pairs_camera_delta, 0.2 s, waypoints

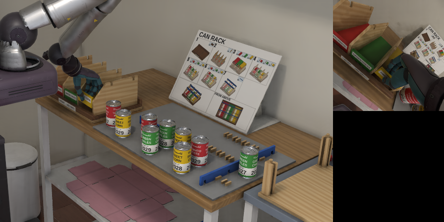R -294 -58 2038, 3 88 48, 61 -40 69, 4, tips 15 27 125, 21 48 118, 5 45 115, -11 43 112, -28 70 110. Base. Camera 1662, 4 -92 -39

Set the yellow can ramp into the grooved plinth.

position x=+0 y=+0 z=+0 rotation rx=+0.4 ry=+0.2 rz=-0.5 grip=-4 thumb thumb_x=-1 thumb_y=+17 thumb_z=-4 index index_x=-1 index_y=-5 index_z=-3 middle middle_x=+0 middle_y=-6 middle_z=-4 ring ring_x=+0 ring_y=-1 ring_z=-1 little little_x=+0 little_y=+0 little_z=+0 | base forward=+0 left=+0 turn_left=+0.0
